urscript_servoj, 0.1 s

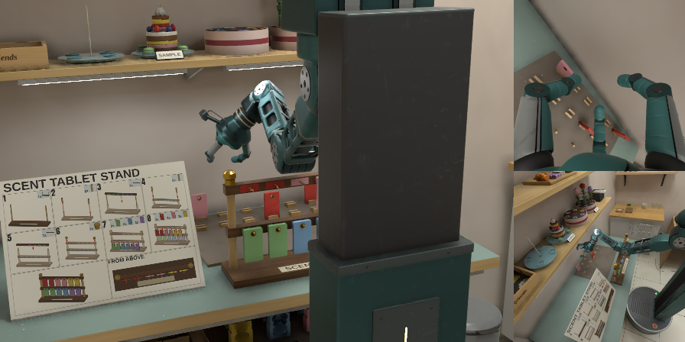R joints 7 49 68 44 -96 50, 749 24 216, 74 12 -67, 38 -89 26, 64, tips 0 -40 153, 35 20 153, -34 20 153. Torso joints 644. Base. Camera -938 493 667, 91 -31 -28, -33 -94 -3
servoj([0.1241, 0.8557, 1.1866, 0.7736, -1.6684, 0.8735])
rq_move(145)
set_thumb([0.000, -0.040, 0.153])
set_index([0.035, 0.020, 0.153])
set_middle([-0.034, 0.020, 0.153])
set_torso([0.644])
set_base([0.000, 0.000, 0.0000])

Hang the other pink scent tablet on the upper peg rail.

servoj([0.0545, 0.9007, 0.9090, 0.7256, -1.4737, 0.7441])
set_index([0.034, 0.020, 0.153])
set_middle([-0.035, 0.020, 0.153])
set_base([0.000, 0.000, -0.0001])
